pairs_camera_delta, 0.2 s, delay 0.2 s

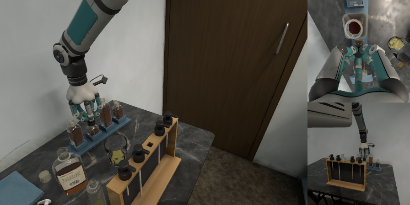R -249 54 671, 4 82 57, -8 57 -82, 16, tips 0 -17 146, 15 -6 146, 9 12 146, -9 12 146, -16 -5 146. Base. Camera 518, 0 -85 -53

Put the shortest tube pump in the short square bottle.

position x=-1 y=-4 z=-1 rotation rx=+0.1 ry=-0.9 rz=-1.0 grip=-15 thumb thumb_x=+1 thumb_y=+9 thumb_z=-5 index index_x=-8 index_y=+5 index_z=-4 middle middle_x=-7 middle_y=-9 middle_z=-6 ring ring_x=+8 ring_y=-8 ring_z=-6 little little_x=+9 little_y=+0 little_z=-4 | base forward=+0 left=+0 turn_left=+0.0
